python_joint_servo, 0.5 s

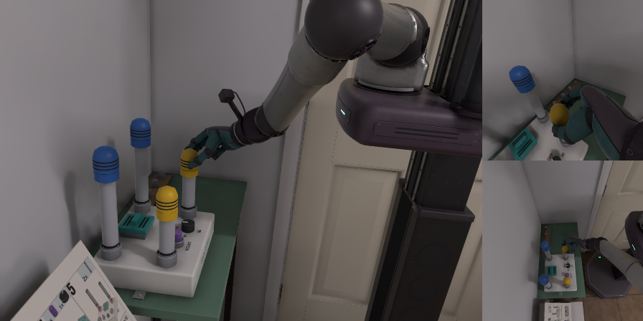R joints -63 85 -44 129 19 -39 128, 479 -1 215, 64 25 -72, 38 -93 2, 35, tips 16 21 124, 24 71 125, 6 71 125, -10 43 56, -22 42 51. Torso joints 842. Base. Camera 295 868 584, 7 -92 -38, -99 -10 8
arm.servo_j([-1.105, 1.481, -0.760, 2.256, 0.334, -0.675, 2.226])
arm.gripper.move(0.035)
arm.move_thumb(0.016, 0.021, 0.124)
arm.move_index(0.024, 0.071, 0.125)
arm.move_middle(0.006, 0.071, 0.125)
arm.move_ring(-0.010, 0.043, 0.056)
arm.move_little(-0.022, 0.042, 0.051)
torso.move(0.842)
base.move(0.000, 0.000, 0.000)

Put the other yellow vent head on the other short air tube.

arm.servo_j([-1.110, 1.550, -0.735, 2.211, 0.370, -0.674, 2.247])
arm.gripper.move(0.019)
arm.move_thumb(0.020, 0.066, 0.105)
arm.move_index(0.021, 0.046, 0.117)
arm.move_middle(0.005, 0.049, 0.117)
arm.move_little(-0.021, 0.041, 0.052)
